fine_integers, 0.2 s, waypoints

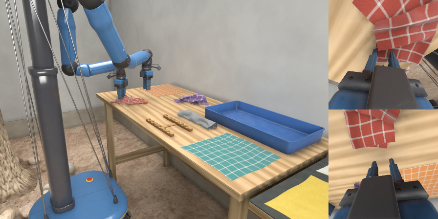R 516 99 82, 0 0 -100, 4 100 0, 34. L 365 189 19, -3 -2 -100, -83 -55 3, 34. Base. Camera -262 -1316 478, 52 79 -32, 84 -54 1
51570,9948,8179,-558,-31407,-42,3389,36516,18930,1880,27417,-14761,-290,3364,0,0,0

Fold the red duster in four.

51574,9952,8174,-558,-31405,-41,3389,36528,18916,1460,27418,-14763,-279,3364,3,19,3
